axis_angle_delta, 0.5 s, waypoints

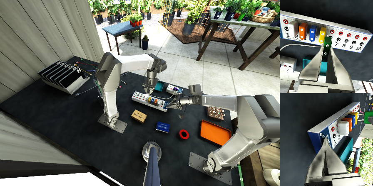R 305 -10 43, -1 81 -59, 0 59 81, 0. L 307 139 102, 5 -2 -100, -1 100 -2, 13. Camera -91 30 639, 57 25 -79, 40 -92 0

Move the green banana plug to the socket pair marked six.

right position: 0.0 0.0 0.0
left position: -0.2 0.9 -1.7; rotation: 0.50 0.75 -0.43 0.9; gripper: 0.8
